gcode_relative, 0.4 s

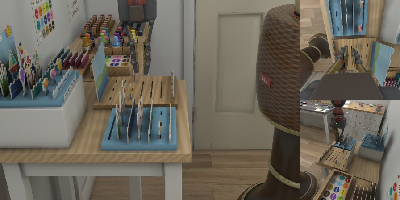R 598 36 917, -1 1 -100, 95 -31 -1, 13. Camera 808 943 1261, -22 -87 -43, -96 26 -4

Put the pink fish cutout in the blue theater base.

G91 G1 X-4.9 Y-88.6 Z-3.4
